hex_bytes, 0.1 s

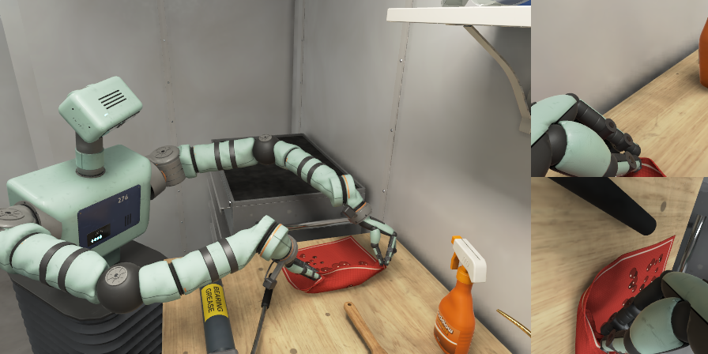R 113 572 750, 82 58 -1, -29 42 86, 0, tips 10 33 105, 17 41 105, 3 42 107. L 294 565 801, 2 89 -45, -100 3 0, 0, tips 14 -33 105, 20 -42 105, 3 -40 104. Camera 623, 0 39 92, 100 0 0

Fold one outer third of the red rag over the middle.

7D18467E47127BC6BBFFF7F98107F28008008008027EF8017C081B7B87C884D83EFFF800800800800800800800800800
